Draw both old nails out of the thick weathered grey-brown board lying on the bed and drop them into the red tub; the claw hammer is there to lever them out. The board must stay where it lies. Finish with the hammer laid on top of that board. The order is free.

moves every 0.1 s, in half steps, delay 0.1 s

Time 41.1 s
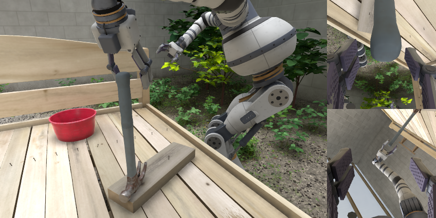C519 R502524532462514409574564479073e567478621 L478523377514590541405501532072e533475378

R502526456520492531460 L490506470468502511500
R504526456520492531460 L493504478465502513500
R504526456521492534460 L496504488463502512500
R504526456520492533500 L498504495465500513500
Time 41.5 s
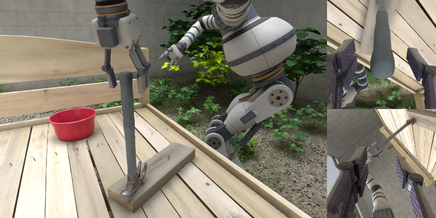C519 R502530523464519409557582494040e562485619 L477524372507598518406501533072e538472376

R502526456520492533500 L499502497465498513500e537472497
R502526456520490533500 L500502496465500513500
R504526456520490533500 L500500496465500513500
R504526456520490531500 L498502495465500513500
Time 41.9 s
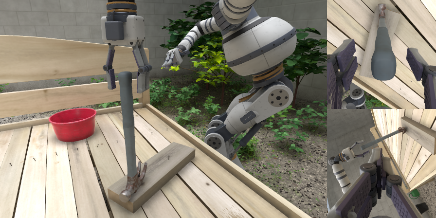C519 R503535513465523409537593510000e557492616 L476524371498600493406500533072e545467376

R502526456520490531500 L500502496466500511500
R502526456520488533500 L500500496466500511500
R502526456518488532500 L499500497465500513500e509482504
R504526456518488532500 L497500497465500513500
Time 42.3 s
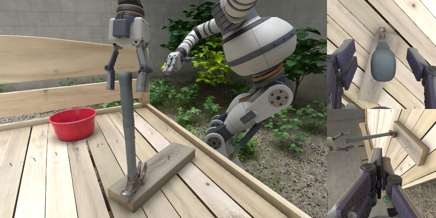C519 R503541504467528410513596525000e552499611 L476525371489594467406501533072e548463376

R504526456518488532500 L498502495465500513500
R502526456518486530500 L498504495466500511500
R502526456518486530500 L498504493466500511500
R502526456518486532500 L498504493465500513500
